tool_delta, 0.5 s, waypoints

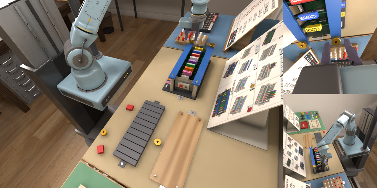R 210 436 704, 1 100 -1, -91 1 41, 34. Base. Camera 567, -9 76 65, 99 11 0

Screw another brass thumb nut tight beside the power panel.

R663503493500499433500 B500500500
